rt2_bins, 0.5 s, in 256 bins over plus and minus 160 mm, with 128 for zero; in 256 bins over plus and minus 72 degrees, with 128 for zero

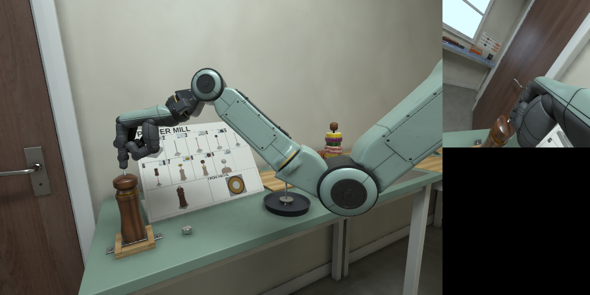R 807 130 209, 36 20 -91, 90 18 40, 0, tips 28 53 96, 23 58 149, 7 53 90, -14 49 80. Base. Camera 404 488 325, 40 -90 -19, -92 -39 -6

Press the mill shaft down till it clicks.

0 128 128 122 128 128 128 255 128 128 128 128 128 128 128 128 128 128 128 128 128 128 128
